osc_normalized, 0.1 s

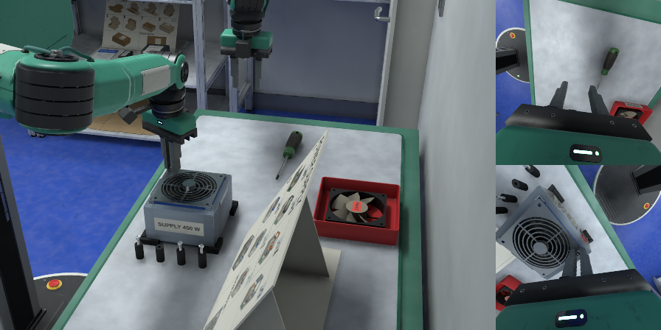R 454 -80 120, 0 1 -100, -90 44 0, 8. L 552 185 198, 0 0 -100, 100 0 0, 42. Base. Camera 859 -1146 795, -19 84 -52, 98 22 0

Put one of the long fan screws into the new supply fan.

[-0.001, 0.000, -0.016, 0.000, 0.000, 0.000, 1.00, 0.000, 0.000, 0.000, 0.000, 0.000, 0.000, 0.23, 0.000, 0.000, 0.000]
